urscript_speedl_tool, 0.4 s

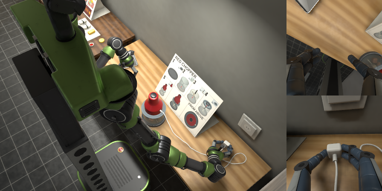R 413 1393 618, 67 42 62, 68 0 -73, 31, tips 0 -23 145, 12 25 147, -12 25 147. L -144 1245 1045, -2 100 2, 87 3 -50, 70, tips 0 44 145, 12 -43 146, -12 -43 146. Base. Camera 2217, -3 82 57, 100 4 0

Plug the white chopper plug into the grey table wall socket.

speedl(in_tool([0.076, 0.013, -0.025, -0.07, 0.00, 0.04]), a=5) # right
rq_move(226) # right
set_thumb([0.000, 0.038, -0.025]) # right
set_index([0.000, -0.035, -0.016]) # right
set_middle([0.000, -0.035, -0.016]) # right
speedl(in_tool([0.000, 0.000, 0.000, 0.00, 0.00, 0.00]), a=5) # left
rq_move(114) # left
set_thumb([0.000, 0.000, 0.000]) # left
set_index([0.000, 0.000, 0.000]) # left
set_middle([0.000, 0.000, 0.000]) # left
set_base([0.000, 0.000, 0.000])
